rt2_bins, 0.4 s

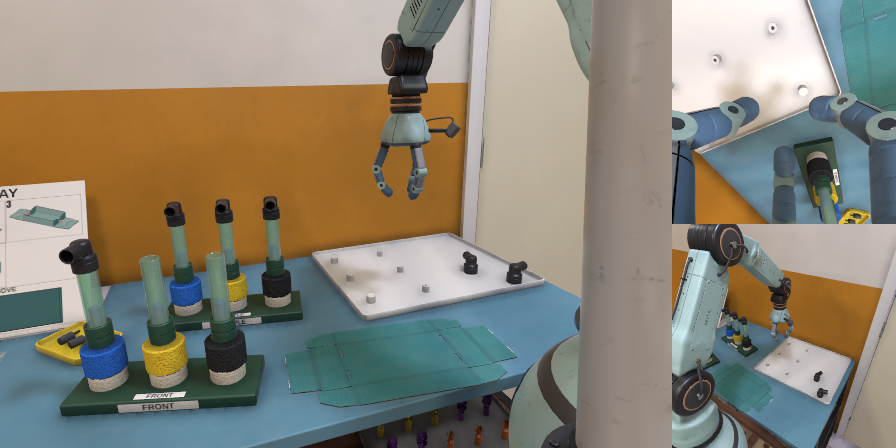R 467 -98 235, 0 0 -100, -35 94 0, 44, tips 0 -30 146, 26 15 147, -26 15 147. Base. Camera -154 449 406, 82 -50 -28, -53 -85 -3

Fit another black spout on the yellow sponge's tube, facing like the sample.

0 127 58 104 128 129 105 176 128 128 128 128 128 128 128 128 128 128 128 128
